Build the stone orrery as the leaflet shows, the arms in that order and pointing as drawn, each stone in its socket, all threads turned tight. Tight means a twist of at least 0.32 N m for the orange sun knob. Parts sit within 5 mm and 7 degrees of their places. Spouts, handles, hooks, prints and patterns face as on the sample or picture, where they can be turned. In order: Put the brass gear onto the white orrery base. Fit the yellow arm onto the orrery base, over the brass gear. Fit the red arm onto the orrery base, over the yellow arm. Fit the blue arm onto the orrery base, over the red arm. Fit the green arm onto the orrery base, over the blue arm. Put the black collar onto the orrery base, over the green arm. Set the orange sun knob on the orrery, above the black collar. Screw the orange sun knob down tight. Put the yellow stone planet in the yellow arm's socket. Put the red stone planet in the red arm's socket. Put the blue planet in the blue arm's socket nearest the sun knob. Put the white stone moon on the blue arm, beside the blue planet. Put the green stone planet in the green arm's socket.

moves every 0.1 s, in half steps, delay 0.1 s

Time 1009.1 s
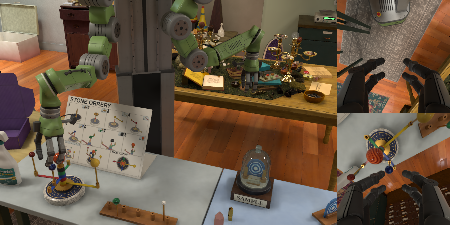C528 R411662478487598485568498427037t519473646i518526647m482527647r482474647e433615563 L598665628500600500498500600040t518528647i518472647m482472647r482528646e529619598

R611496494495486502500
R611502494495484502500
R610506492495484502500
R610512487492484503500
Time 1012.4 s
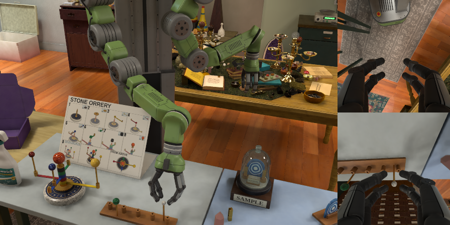C528 R500691462486592462594500466025t519479646i518520647m482521646r482480646e463614544 L598665628500600500498500600040t518528647i518472647m482472647r482528646e529619598

hold
hold
hold
R498502499t500505500i500494500m500495500r500505500
Rt500511500i500489500m500489500r500510500
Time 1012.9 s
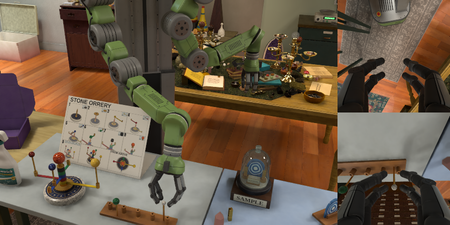C528 R500692462486592462594500466027t519479646i518521647m482521646r482479646e463614544 L598665628500600500498500600040t518528647i518472647m482472647r482528646e529619598

Rt500503499i500495499m500495499r500505499
Rt500501500i500499500m500499500r500501500
Rt500503500i500496500m500496500r500504500
Rt500503500i500496499m500496499r500504499
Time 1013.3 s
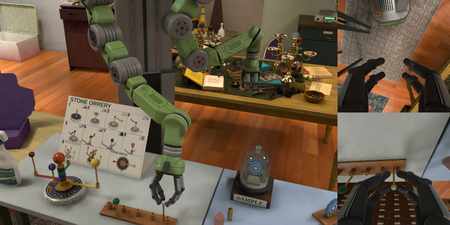C528 R500692462486592462594500466015t519485646i518515646m482515646r482485646e463614544 L598665628500600500498500600040t518528647i518472647m482472647r482528646e529619598

Rt500506498i500491497m500491497r500509497
Rt500507496i500488494m500487494r500513494
Rt500506497i500491496r500512495
Rm500488495
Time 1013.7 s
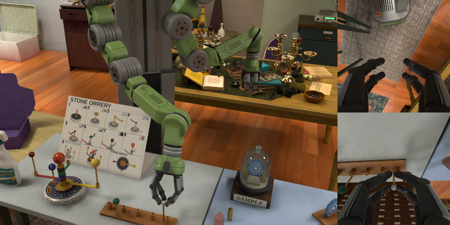C528 R500692462486592462594500466000t519492644i518505643m482512646r482488646e463614544 L598665628500600500498500600040t518528647i518472647m482472647r482528646e529619598

Rt500500501i500500501m500493497r500507497
Rt500496502i500505502m500497499r500503499
hold
Rt500499500i500501500m500495498r500505498
Rt500504498i500495498m500489496r500510496
